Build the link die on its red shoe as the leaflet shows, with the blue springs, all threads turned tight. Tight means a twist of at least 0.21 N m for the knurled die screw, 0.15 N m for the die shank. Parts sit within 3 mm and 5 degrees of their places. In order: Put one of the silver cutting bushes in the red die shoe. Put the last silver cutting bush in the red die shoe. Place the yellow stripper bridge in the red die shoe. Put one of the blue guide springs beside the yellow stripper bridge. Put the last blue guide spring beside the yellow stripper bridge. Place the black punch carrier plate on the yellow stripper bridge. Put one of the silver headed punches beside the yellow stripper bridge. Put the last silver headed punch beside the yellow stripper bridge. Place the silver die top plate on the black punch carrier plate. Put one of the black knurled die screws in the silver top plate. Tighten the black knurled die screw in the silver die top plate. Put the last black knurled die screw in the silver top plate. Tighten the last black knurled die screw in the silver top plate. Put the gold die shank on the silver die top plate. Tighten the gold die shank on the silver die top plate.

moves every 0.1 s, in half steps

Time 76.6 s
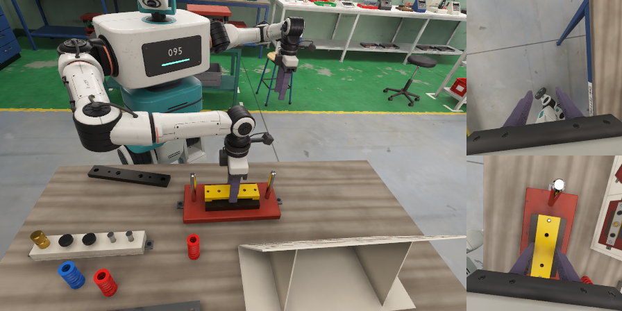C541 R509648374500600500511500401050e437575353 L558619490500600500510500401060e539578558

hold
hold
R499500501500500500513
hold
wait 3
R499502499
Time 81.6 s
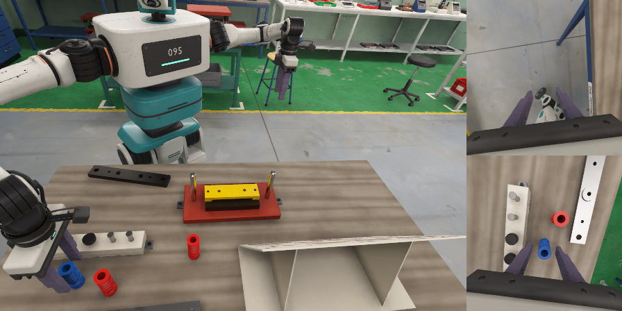C541 R417649310500600500511500401060e357572354 L558619490500600500510500401060e539578558

hold
hold
R501500499
hold
hold
hold
R500500500500500500461
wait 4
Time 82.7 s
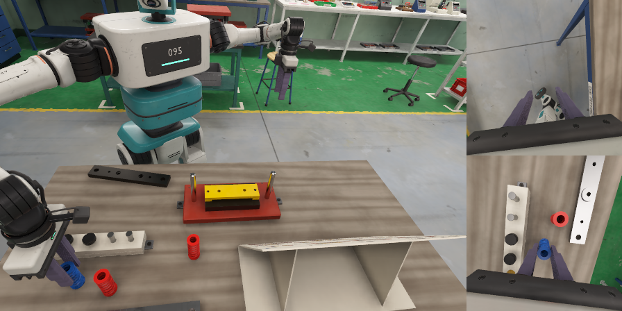C541 R417649310500600500511500401032e357572354 L558619490500600500510500401060e539578558

hold
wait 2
R500490500
R500472500
R514450506
R534436520e513484491
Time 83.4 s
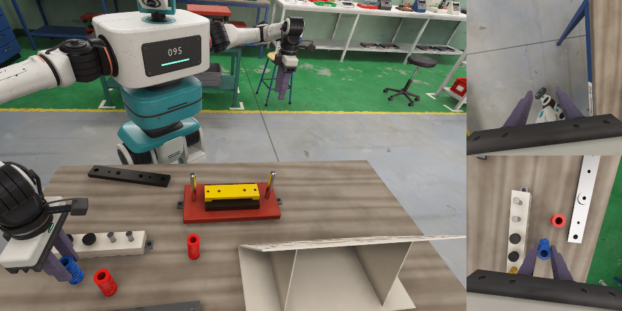C541 R419641311500600500511500401032e357571354 L558619490500600500510500401060e539578558

R558432532e527482482
R574438541e538488477
R584446546e551492476
R588452548e555486475
R589458549
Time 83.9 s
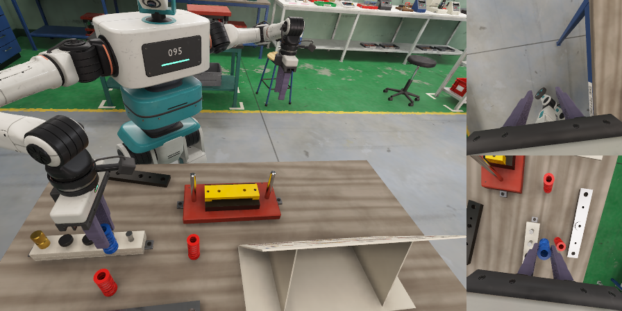C541 R440626323500600500511500401032e368567348 L558619490500600500510500401060e539578558

R592462552
R592466552
R593468551
R593470551
R595470552
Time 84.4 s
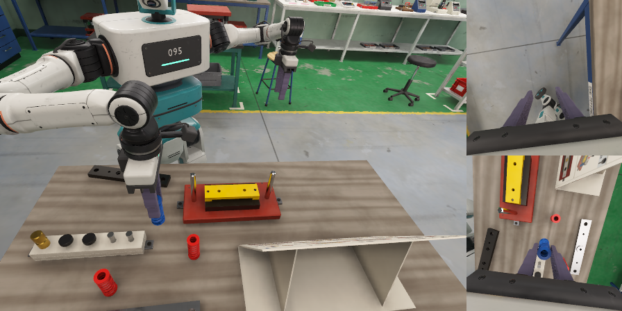C541 R466617337499600500511500401032e390564343 L558619490500600500510500401060e539578558

R595472552e589480498
R593474551e590476505
R593478551e590480511
R595478552e594482518
R596478554
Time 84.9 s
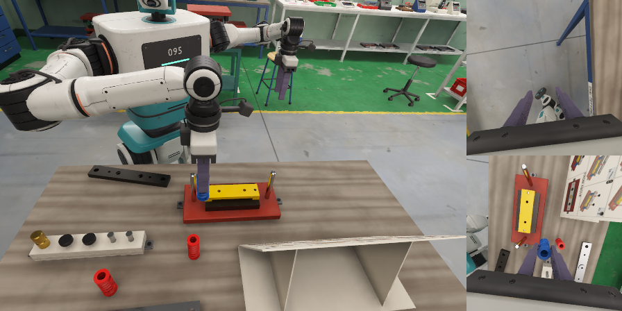C541 R492611351499600500511500401032e416558345 L558619490500600500510500401060e539577558

R596480554
R596482554
R595484552
R595488552
R596490554
